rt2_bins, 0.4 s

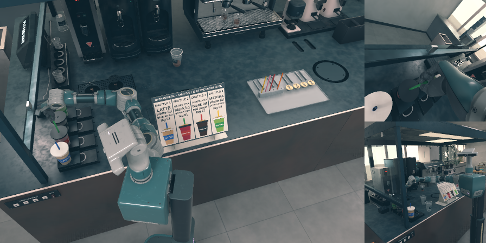R 646 -413 275, 3 3 -100, 88 -48 2, 0, tips 15 40 125, 24 53 126, 7 55 125, -10 40 63, -21 39 57. Base. Camera -154 498 1438, 8 -64 -77, -99 -12 0

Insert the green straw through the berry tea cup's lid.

0 129 127 86 128 128 128 255 128 128 128 128 128 128 128 128 128 128 128 128 128 128 128 128 128 128
